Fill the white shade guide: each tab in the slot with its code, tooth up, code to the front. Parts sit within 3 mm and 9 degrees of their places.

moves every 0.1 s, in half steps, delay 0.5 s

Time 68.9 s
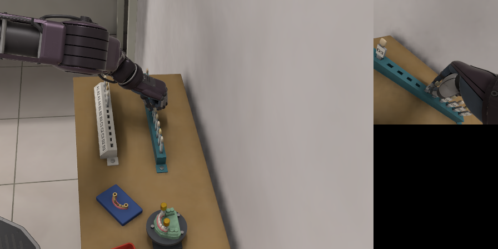C544 R501712481511599502598489514000t513531605i514547606m506537563r492534555l482532550e466628424

R484438501500502500500m500500497r500500498l500500498
R469426499500504500500r500500498
R441432501498506499500m500500497r500500498l500500498
R418450502498506499500
R402480505500506500500m500500497r500500498l500501498e499480524
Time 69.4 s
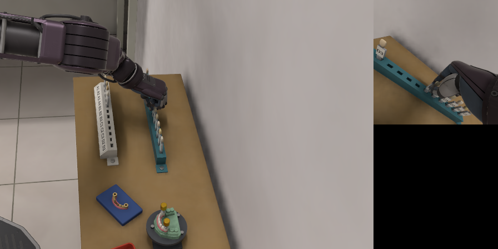C544 R501710481511599502598489514000t512533605i514545606m506537560r492534553l483533548e466627423

R404508506500506500500
R419532503500506500500m500500498r500501498
R441546501e489506555
R462550498497502501500
R481542501t502509496m500501499r499501499l500501499
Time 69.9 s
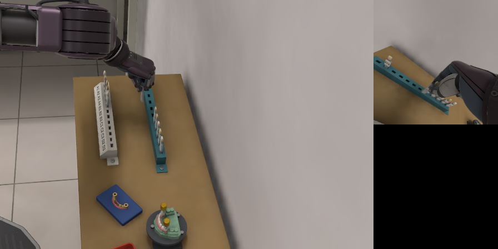C544 R491695480511599501599489510000t512533605i514545606m506537556r492534550l482533545e468616421

R490530502
R496514500
R498504499
hold
hold
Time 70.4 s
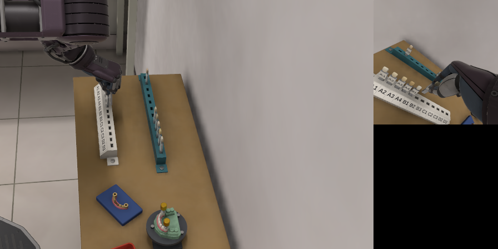C544 R473702481512599501599488507000t512533605i514545606m506537553r492535548l482534544e466618432

hold
R497500501503500499500
R496502500504502497500
R496506500
R496510500
R497510501
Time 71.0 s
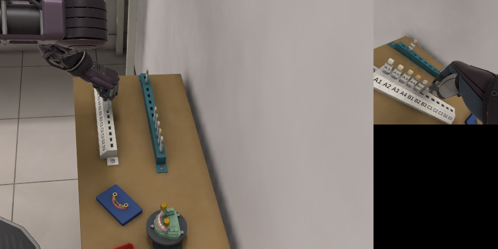C544 R472706481511599500599489506000t513533604i514545606m506538553r491536547l482535543e465621433

R497510501
R497510501
R497512501
R497512501
R497510501
